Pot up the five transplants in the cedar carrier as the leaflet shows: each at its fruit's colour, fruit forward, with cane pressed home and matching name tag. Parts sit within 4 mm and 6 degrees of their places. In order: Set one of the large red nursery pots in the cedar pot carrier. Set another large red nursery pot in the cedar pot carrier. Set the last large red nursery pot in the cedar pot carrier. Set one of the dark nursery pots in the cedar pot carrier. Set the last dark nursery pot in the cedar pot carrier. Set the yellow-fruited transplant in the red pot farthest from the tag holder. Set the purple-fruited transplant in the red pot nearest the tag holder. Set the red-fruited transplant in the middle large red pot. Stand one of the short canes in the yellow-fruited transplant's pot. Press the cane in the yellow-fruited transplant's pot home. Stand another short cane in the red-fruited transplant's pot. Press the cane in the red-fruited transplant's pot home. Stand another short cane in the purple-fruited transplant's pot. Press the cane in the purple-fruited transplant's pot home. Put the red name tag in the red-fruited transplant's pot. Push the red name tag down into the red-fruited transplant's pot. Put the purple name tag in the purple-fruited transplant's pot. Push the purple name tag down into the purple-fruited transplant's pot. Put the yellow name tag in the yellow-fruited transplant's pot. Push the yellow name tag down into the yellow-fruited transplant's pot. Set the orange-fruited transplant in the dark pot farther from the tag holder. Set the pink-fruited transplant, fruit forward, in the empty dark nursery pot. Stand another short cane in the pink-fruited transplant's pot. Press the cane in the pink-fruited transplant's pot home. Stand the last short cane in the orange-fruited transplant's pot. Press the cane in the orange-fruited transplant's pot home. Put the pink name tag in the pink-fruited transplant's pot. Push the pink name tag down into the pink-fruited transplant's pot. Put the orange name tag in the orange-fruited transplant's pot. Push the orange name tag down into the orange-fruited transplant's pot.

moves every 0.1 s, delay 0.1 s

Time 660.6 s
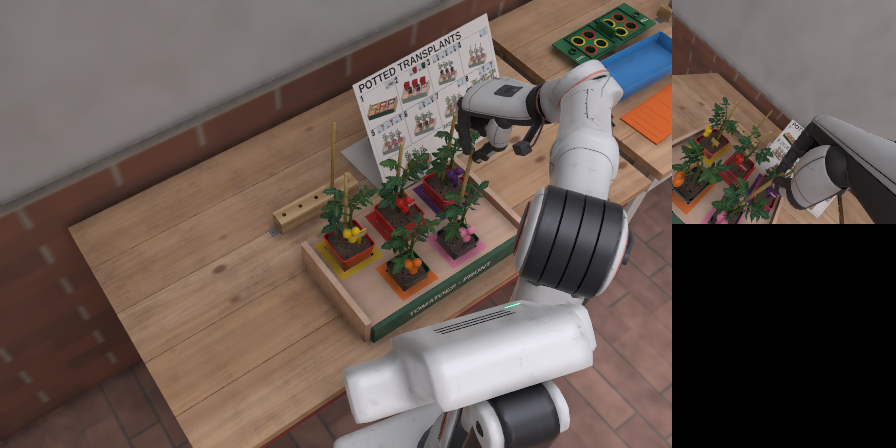C554 R564745466494600507432491572000t521553676i523577678m509564589r486561579l469559572e561649349

R500519500
R500520500
R500513500
hold
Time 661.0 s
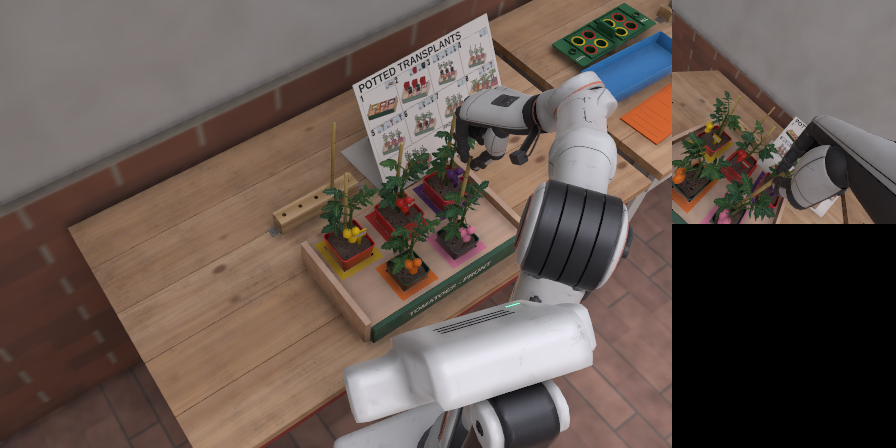C554 R564752466494600507432491572000t521553676i523577678m509564589r486561579l469559572e562650352

R500501499t502510497i502490496
hold
hold
hold
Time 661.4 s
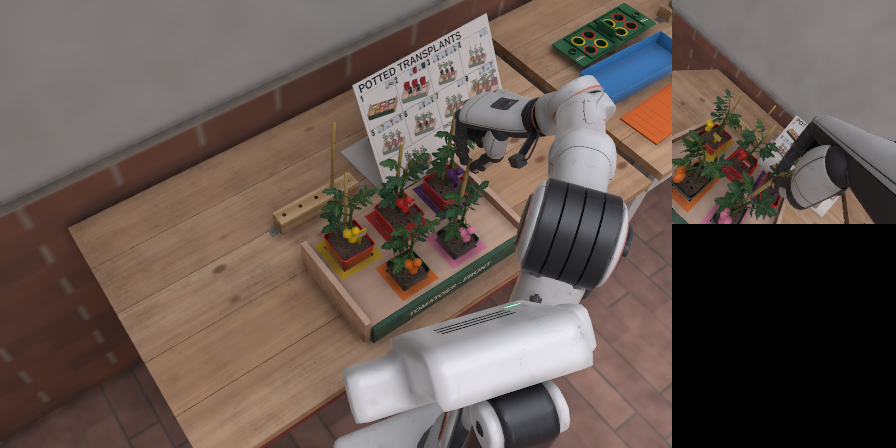C554 R564753466494600507432491572000t522553676i523577678m509564589r486561579l469559572e562650352

R500510499
R500521499
R500523499
R500516499t501507498i501492498
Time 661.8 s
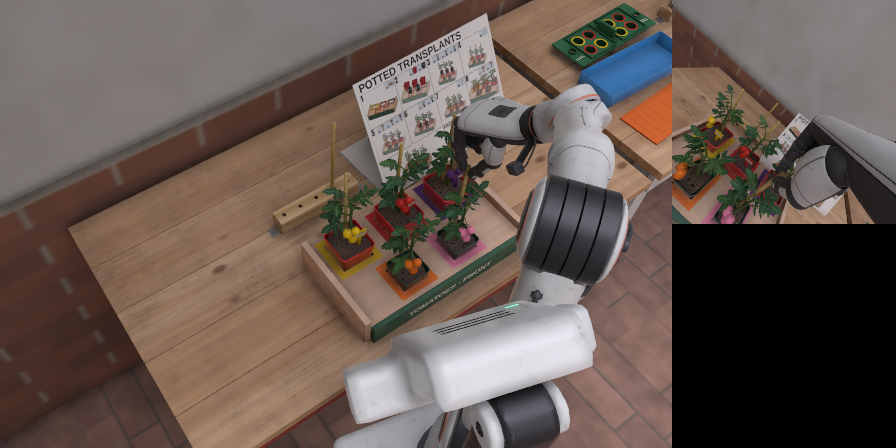C554 R564758466494600507432491572000t522553676i524577678m509564589r486561579l469559572e563650354

R500507499t500502499i500497499
Rt500499500i500501500
R500500499t500499500
Rt500498500i500502500
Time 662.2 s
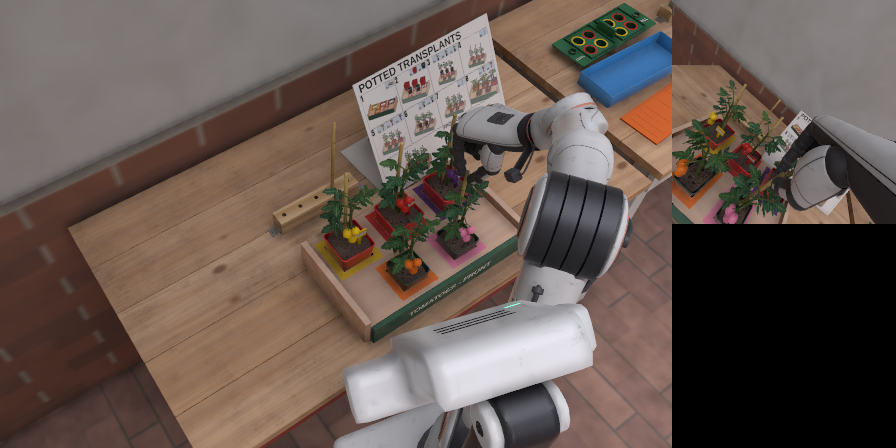C554 R564762466494600507432491572000t522552676i523578678m509564589r486561579l469559572e563651356

Rt500498500i500502500
Rt500494500i499507500m500499502r500499502l500499502
Rt500489500i498513500m500500503r500500505
Rt500487500i498515500m500498510r500499506l501497507
